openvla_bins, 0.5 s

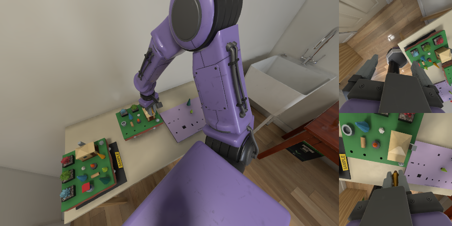R -101 -8 647, 1 60 80, 62 -63 46, 19. L -523 311 237, 0 60 80, 26 -77 58, 94. Base. Head -45 53. Camera 718, 0 -60 -80

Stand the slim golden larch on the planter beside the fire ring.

99 166 154 128 128 128 0 128 128 128 128 128 128 255 128 128 128 128 128
